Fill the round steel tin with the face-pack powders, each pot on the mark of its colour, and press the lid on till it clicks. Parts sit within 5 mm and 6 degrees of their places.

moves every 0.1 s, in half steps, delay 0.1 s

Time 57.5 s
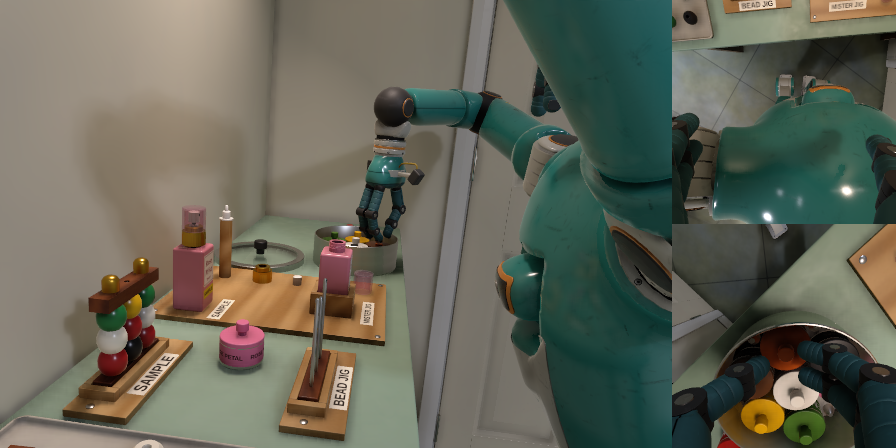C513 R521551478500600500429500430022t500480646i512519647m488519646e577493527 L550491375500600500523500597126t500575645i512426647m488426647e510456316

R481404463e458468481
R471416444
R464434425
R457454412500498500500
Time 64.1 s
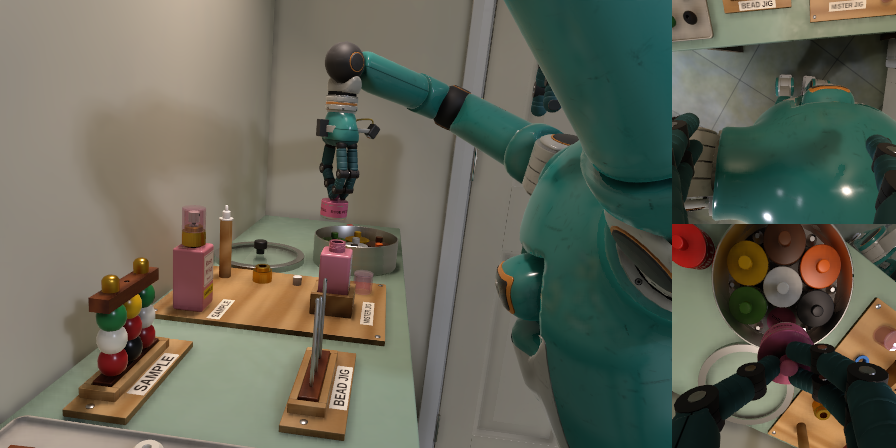C513 R498537480501600500552500414004t500489645i512510646m488511646e557491521 L550491375500600500523500597126t500575645i512426647m488426647e510456316

R500526502
hold
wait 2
R500500500
R498510500
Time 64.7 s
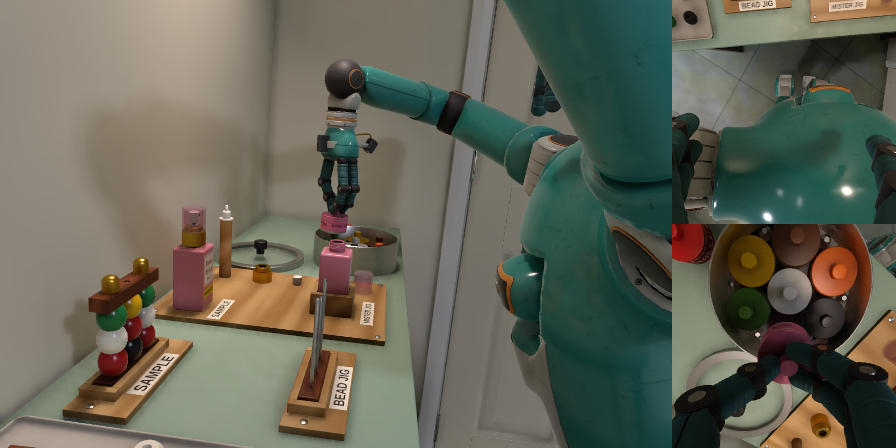C513 R498542481501600500556500417004t500489645i512510646m488511646e559494522 L550491375500600500523500597126t500575645i512426647m488426647e510456316

R498526500
R498538502
R498544502500500502500
R500546500
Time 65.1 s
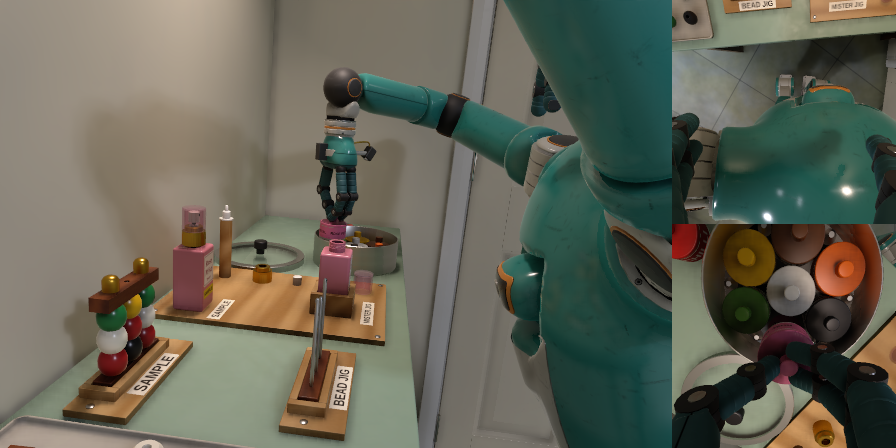C513 R498547481501600500556500417004t500489645i512510646m488511646e559496523 L550491375500600500523500597126t500575645i512426647m488426647e510456316

R500546500
R500538500
R500526500
R500514500
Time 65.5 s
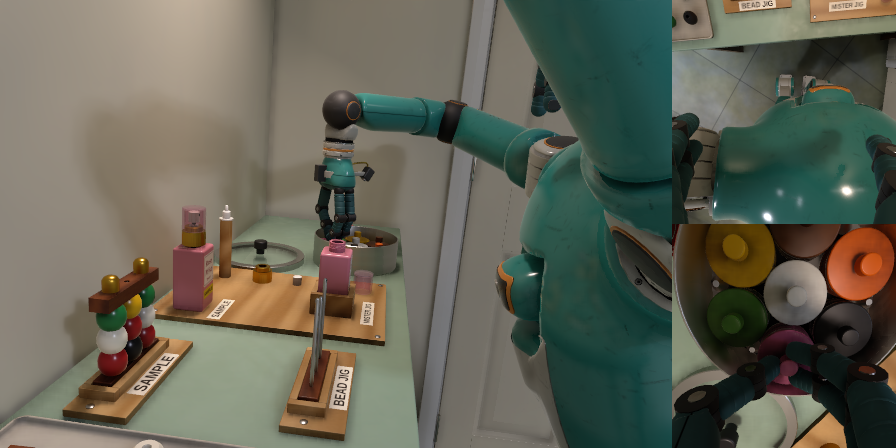C513 R497557481500600500556500417004t500489645i512510646m488511646e559499524 L550491375500600500523500597126t500575645i512426647m488426647e510456316

R500506500
hold
R500500500
hold
Rt500503499i500498499m500497499
Rt500499500i500499500m500499500
Rt500499500i500502500m500502500
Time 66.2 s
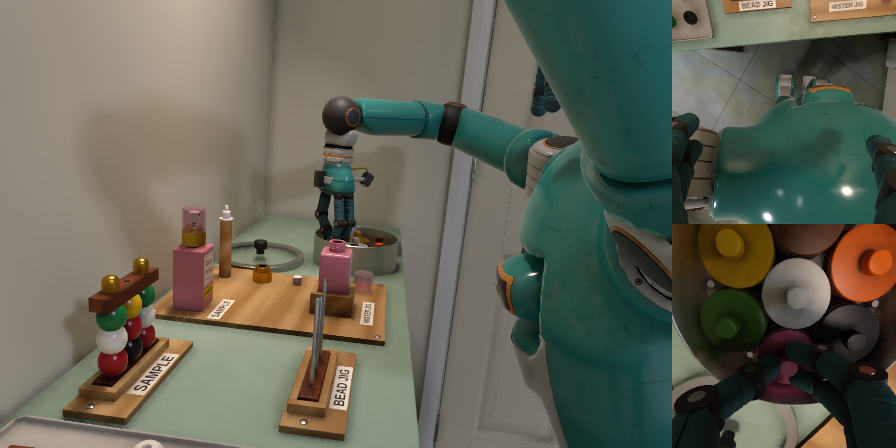C513 R497559481500600500556500417004t500489645i512510646m488511646e559500524 L550491375500600500523500597126t500575645i512426647m488426647e510456316

Rt500498500i500503500m500503500
Rt500497500i500504500m500504500
Rt500493500i500508500m500507500
hold
Rm500504500
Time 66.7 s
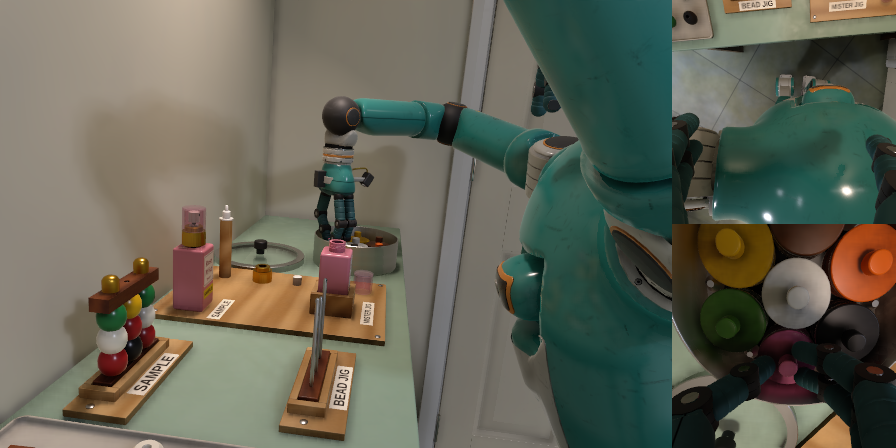C513 R497559481500600500556500417016t500483645i512516646m488517646e559500524 L550491375500600500523500597126t500575645i512426647m488426647e510456316

R500492500t500494500i500506500m500505500
R500470500t500489500i500511500m500510500e502486498
R486456501e490482492
R449460499500504498500e461486479
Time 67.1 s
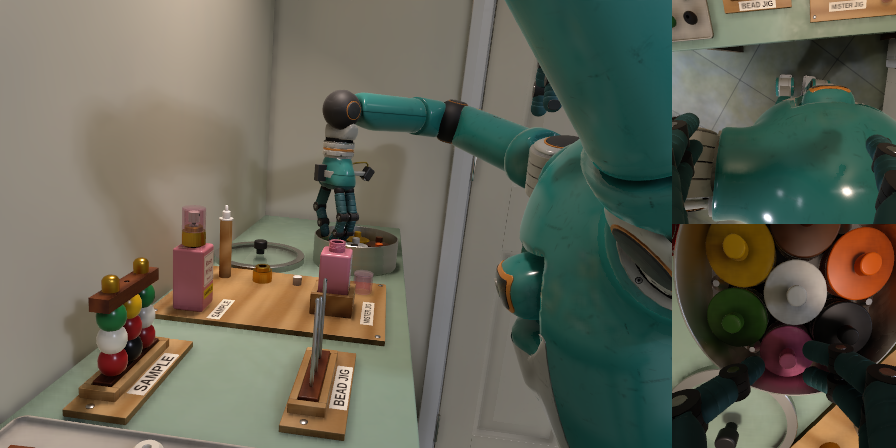C513 R497554481499600500556500417034t500474645i512525646m488524646e559499523 L550491375500600500523500597126t500575645i512426647m488426647e510455316

R416476499500506498500
R400488500500508500500
R398498501500508500500
R400504500500508502500
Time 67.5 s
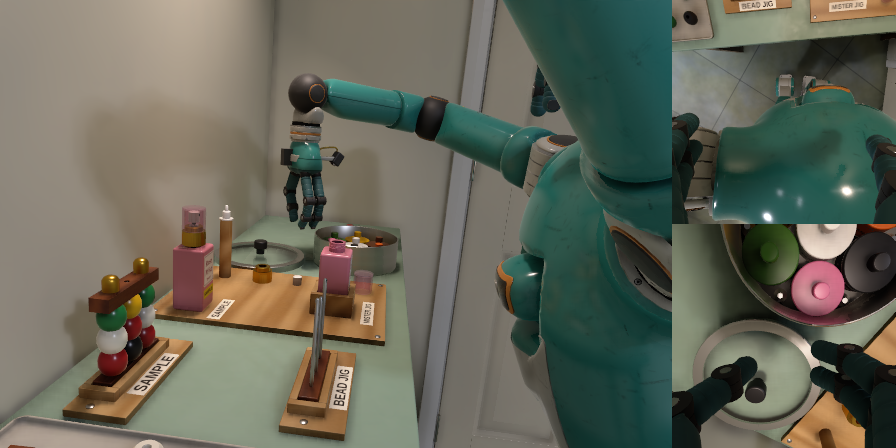C513 R479550481501600499551499414042t500470645i512529646m488528646e547498517 L550491375500600500523500597126t500575645i512426647m488426647e510456316

R414512500500508502500
R443522500502506502500
R472526501
R490516502500502502500
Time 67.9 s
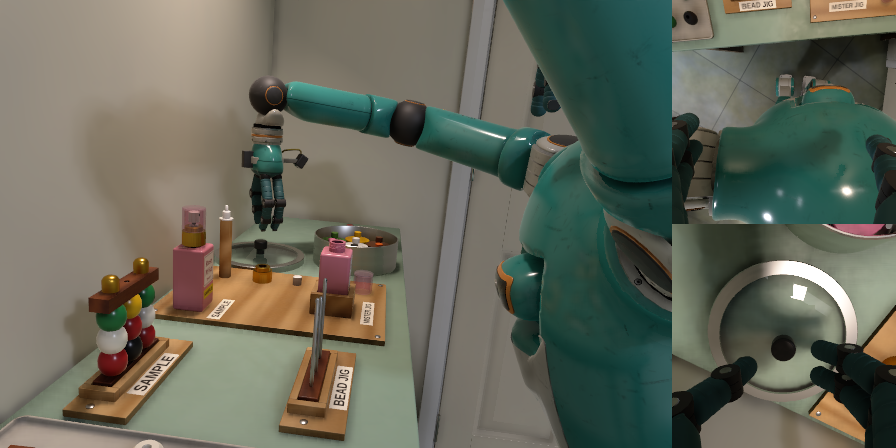C513 R463553481501600500547500412042t500470645i512529646m488529646e533501507 L550491375500600500523500597126t500575645i512426647m488426647e510456316

R498504500
hold
hold
R502520500t500504500i500496500m500496500
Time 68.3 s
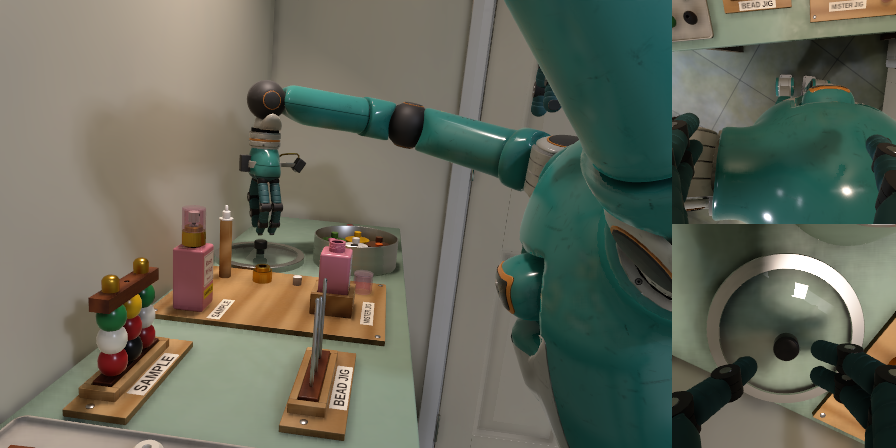C513 R463554481500600500547500412042t500470645i512529646m488529646e533502506 L550491375500600500523500597126t500575645i512426647m488426647e510456316

R504540501e505510507
R502544502t500504500i500496500m500496500
R500538500t500504500i500496500m500496500
R500528500t500504500i500496500m500496500
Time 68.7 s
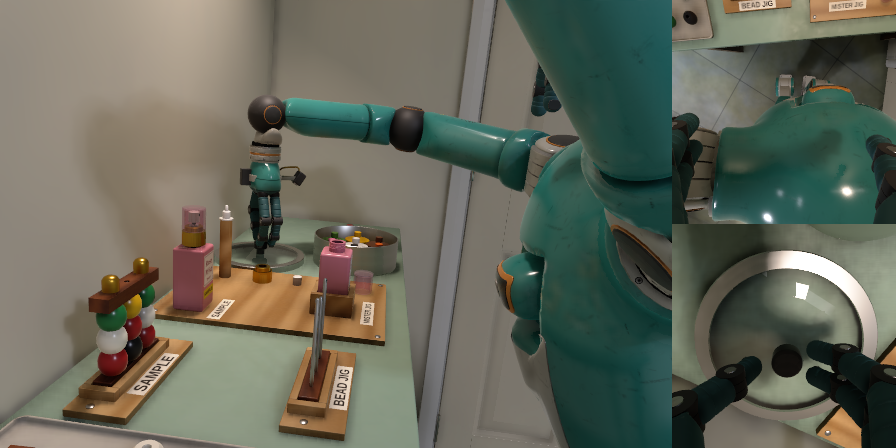C513 R463562481500600500547500412034t500474645i512525646m488525646e533504507 L550491375500600500523500597126t500575645i512426647m488426647e510455316

R500514500t500504500i500496500m500496500
Rt500504500i500496500m500496500
Rt500504500i500496500m500496500
R500500500t500504500i500496500m500496500
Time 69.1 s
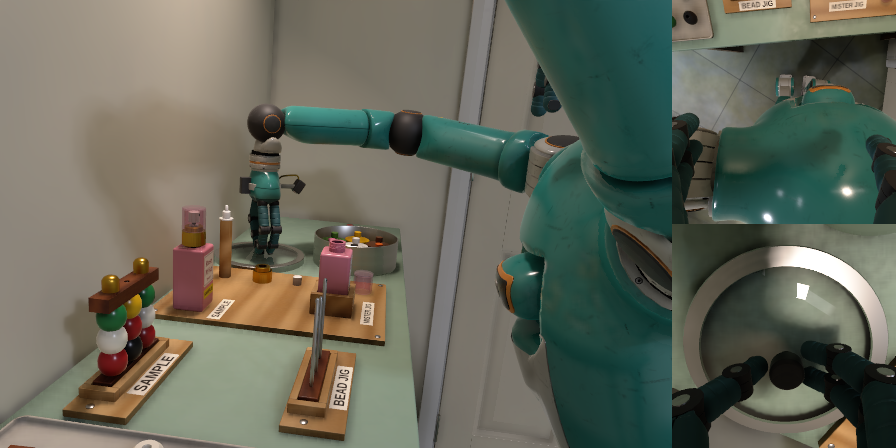C513 R463565481500600500547500412024t500479645i512521646m488520646e533506507 L550491375500600500523500597126t500575645i512426647m488426647e510455316

Rt500504500i500496500m500496500
Rt500499500i500496500m500501500
Ri500496500
Rt500503499i500499499m500497499
Rt500509497i500496498m500493498
Rt500507498m500495499
Rt500507498i500495499m500495499
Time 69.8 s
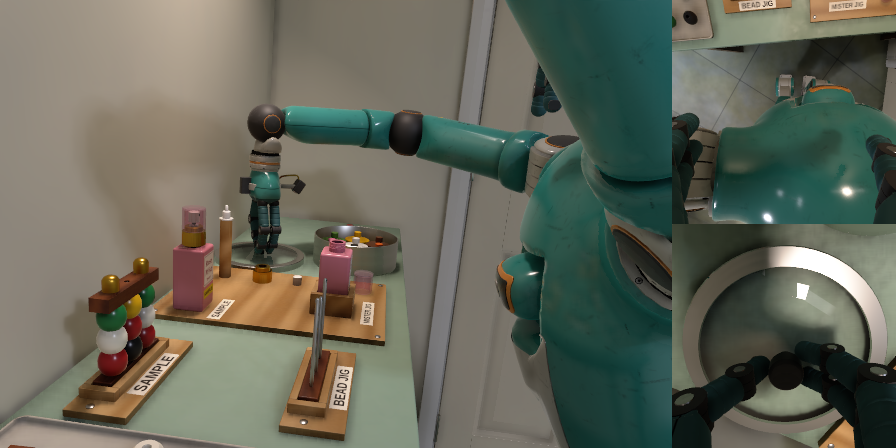C513 R463565481500600500547500412018t500482645i512516646m488518646e533506507 L550491375500600500523500597126t500575645i512426647m488426647e510455316

R500500502t500508497i500495498m500493498
Ri500494498
hold
hold
R500480500
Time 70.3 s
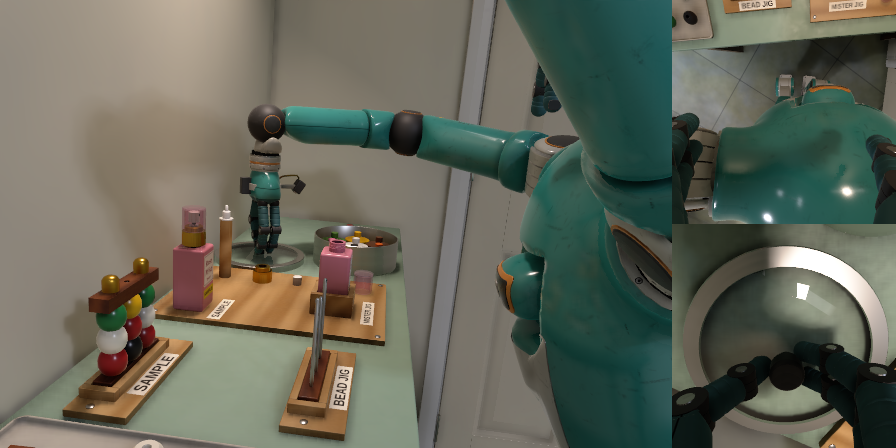C513 R463565482500600500547500412018t500482645i512516646m488518646e533506507 L550491375500600500523500597126t500575645i512426647m488426647e510455316

R500456500
R504430499
R514418501t500508497m500492497
R543434504t500510497i500493498m500491497e531462523
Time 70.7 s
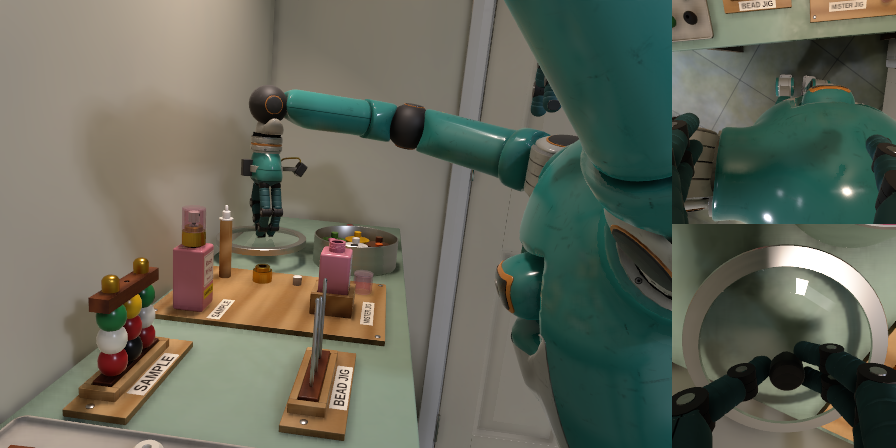C513 R464554482500600500547500412018t500482645i512516646m488518646e533503507 L550491375500600500523500597126t500575645i512426647m488426647e510455316

R576462506t500511496i500492497m500490497
R594482511t500512496
R598494510500500498500
R598500510
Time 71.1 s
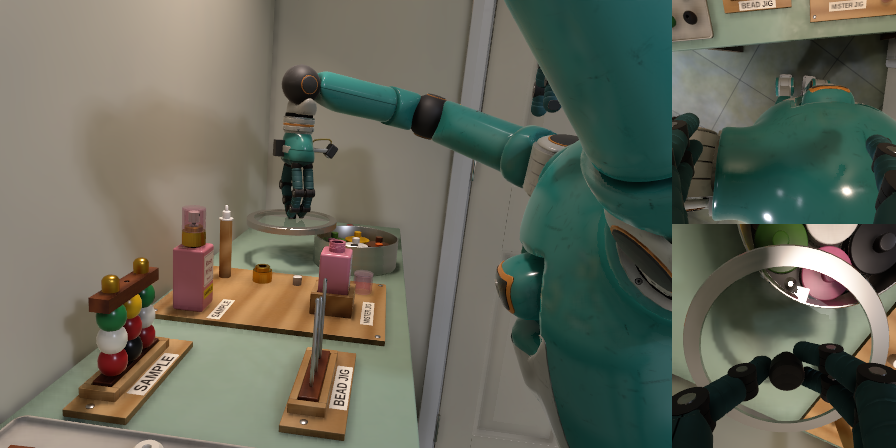C513 R480546484499600500547500412017t500483645i512515646m488518646e545497515 L550491375500600500523500597126t500575645i512426647m488426647e510456316

R598500510
R595500509
R589500508e578484524
R569500508
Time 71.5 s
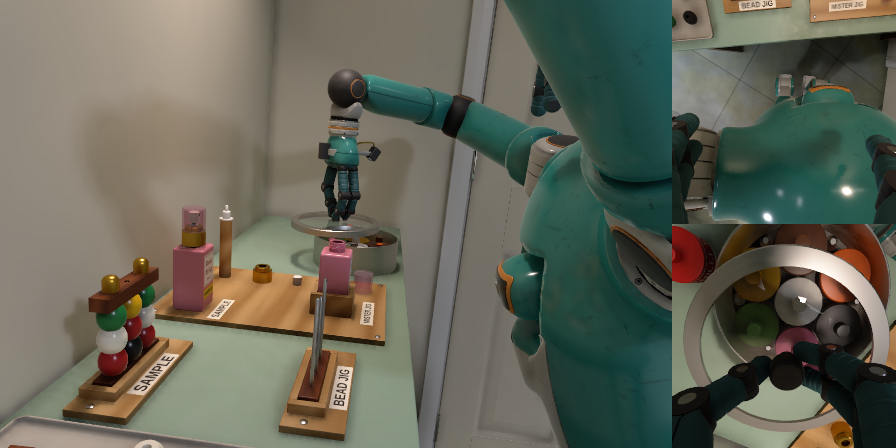C513 R501546485500600500547500412017t500483645i512515646m488518646e562496524 L550491375500600500523500597126t500575645i512426647m488426647e510456316

R546500506
R523500502
hold
hold
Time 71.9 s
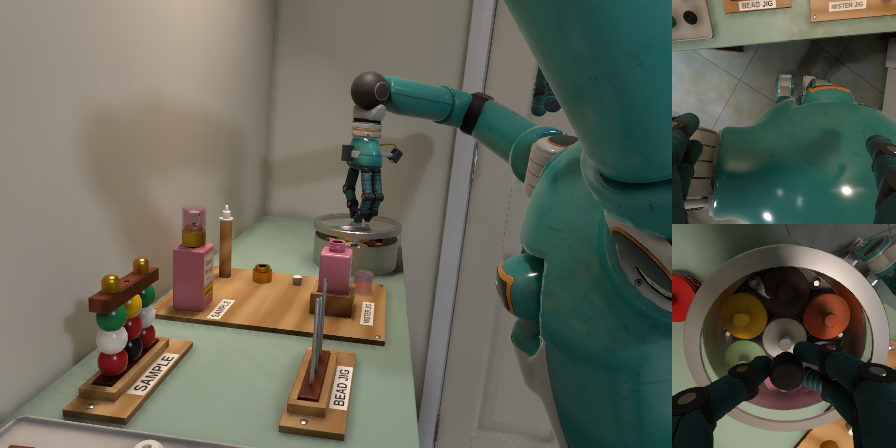C513 R510546486500600500547500412017t500483645i512515646m488518646e573494527 L550491375500600500523500597126t500575645i512426647m488426647e510456316

hold
R500510502500500502500
R503522504499500506500
R503522504
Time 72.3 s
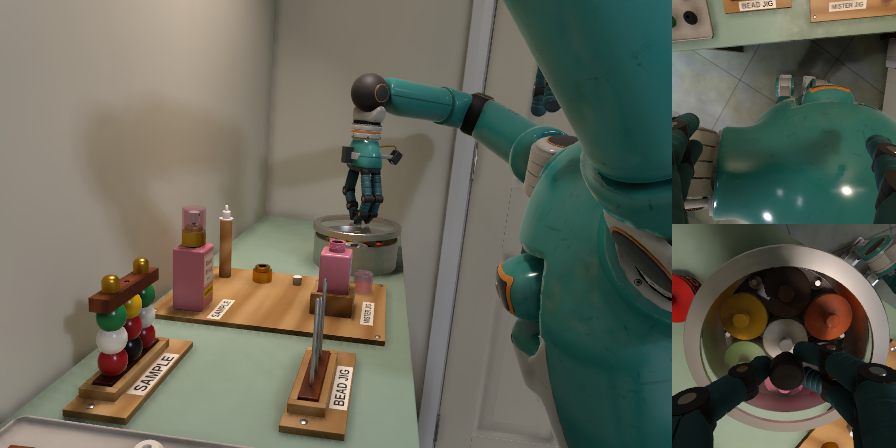C513 R510548486499600500547500412017t500483645i512515646m488518646e573494527 L550491375500600500523500597126t500575645i512426647m488426647e510456316

R500516502i500493498m500489496
R500512500
R500512498
hold
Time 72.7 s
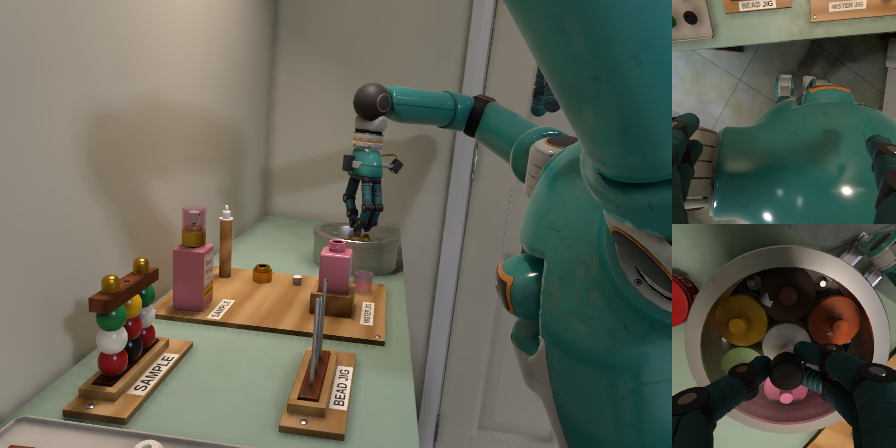C513 R510552487498600499547500412017t500483645i512516646m488518646e575495527 L550491375500600500523500597126t500575645i512426647m488426647e510456316

hold
hold
R500504500
R500508500
R500514500
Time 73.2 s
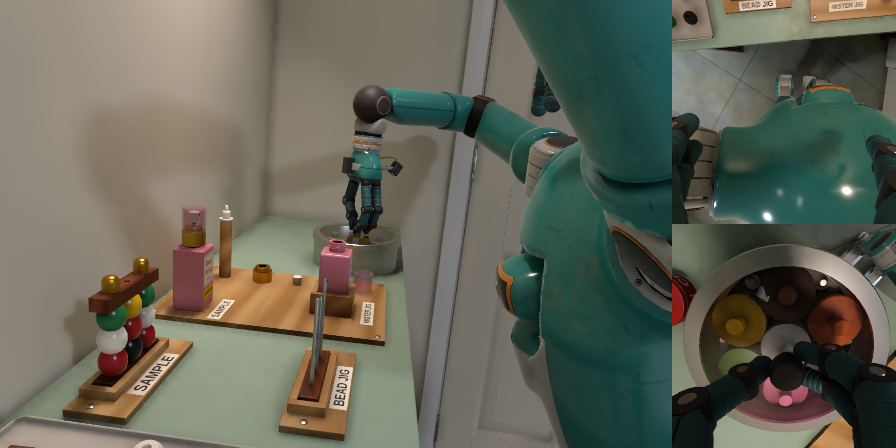C513 R510552487497600499547500412017t500483645i512515646m488518646e574495527 L550491375500600500523500597126t500575645i512426647m488426647e510456316

R500518500
R500522500
R500526500
R500528502i500493498m500491497
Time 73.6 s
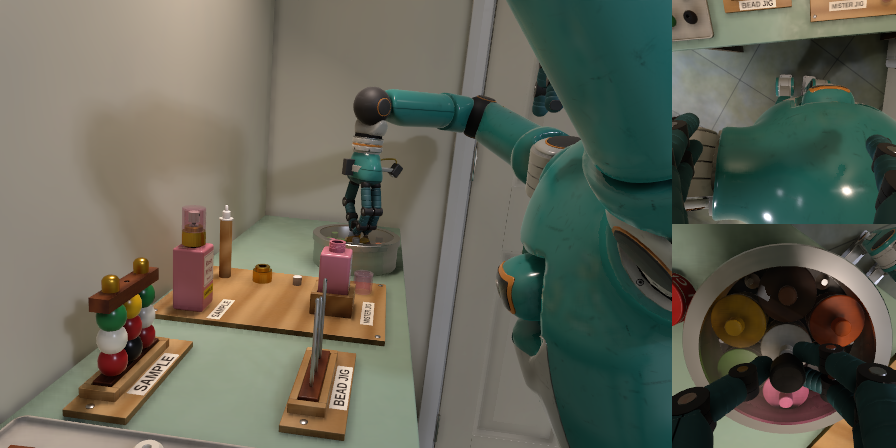C513 R510553487497600500547501412016t500484645i512515645m488517646e574495527 L550491375500600500523500597126t500575645i512426647m488426647e510456316

R500530502
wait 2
R498506502t500505498i500496499m500495499
R500508500t500499500i500499500m500499500
R500506500t500498500i500501500m500501500
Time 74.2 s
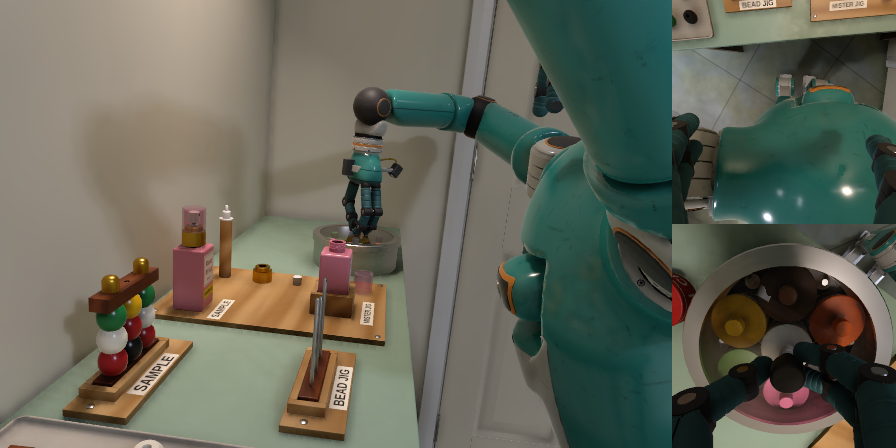C513 R510553487498600500547501412016t500484644i512515645m488518646e574496527 L550491375500600500523500597126t500575645i512426647m488426647e510456316

R502502500t500497500i500503500m500503500
R500498502t500496500i500505500m500504500
R500492500t500491501i500510501m500509501
R500468500t500482501i500518501m500517500
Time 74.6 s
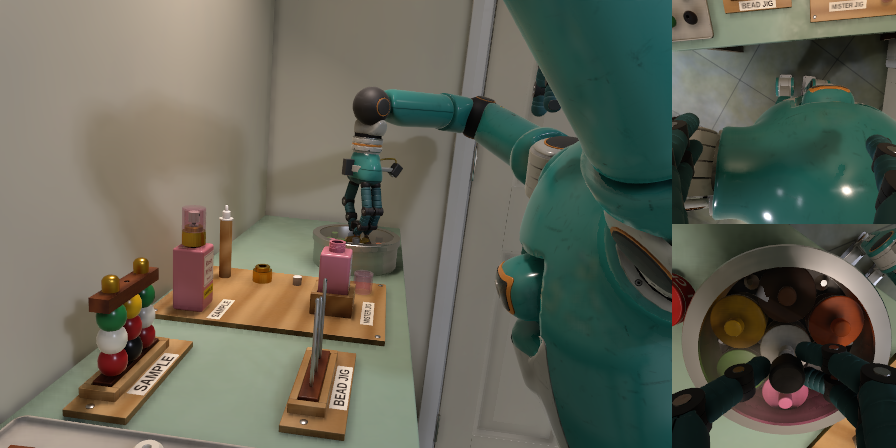C513 R510553487498600499547500412022t500480644i512518645m488520646e574496527 L550491375500600500523500597126t500575645i512426647m488426647e510456316

R500440500t500480501i500520501m500518500
R500416500m500513500
R500402500
R500406500
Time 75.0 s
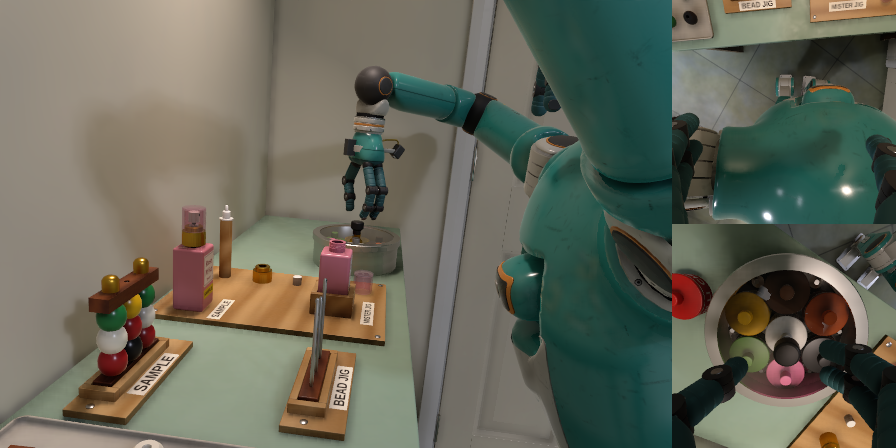C513 R510541487497600499547500412060t500461645i512537646m488538646e574493527 L550491375500600500523500597126t500575645i512426647m488426647e510456316

R500422500i500502500
R500456500m500501500
R500488500
R500500500
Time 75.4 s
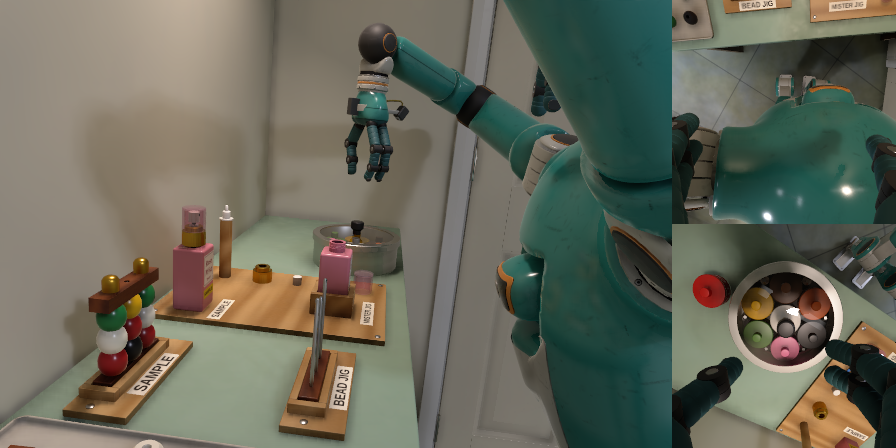C513 R510525487497600499547500412065t500458645i512541646m488540646e571490525 L550491375500600500523500597126t500575645i512426647m488426647e510456316

hold
hold
hold
hold
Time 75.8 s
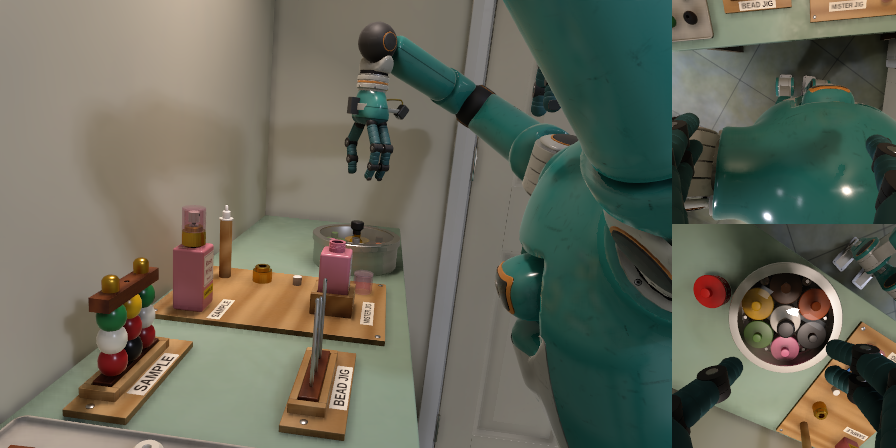C513 R510525487498600499547500412065t500458645i512541646m488541646e571490525 L550491375500600500523500597126t500575645i512426647m488426647e510456316

hold
hold
hold
hold
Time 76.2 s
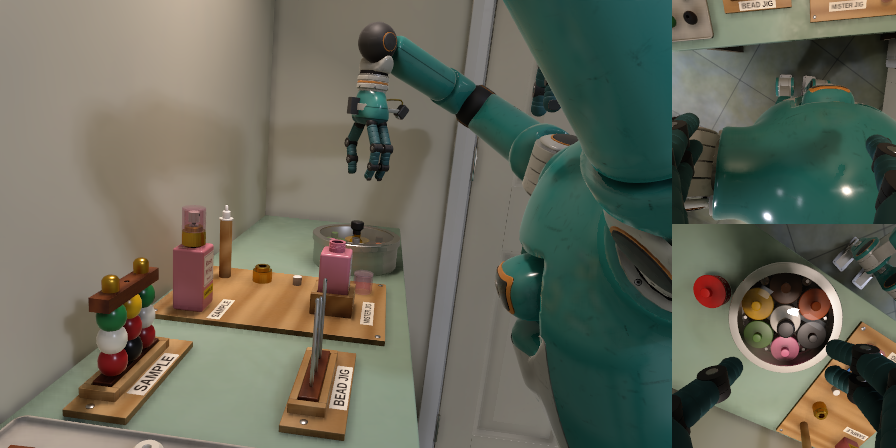C513 R510525487498600499547500412065t500458645i512541646m488541646e571490525 L550491375500600500523500597126t500575645i512426647m488426647e510456316

done
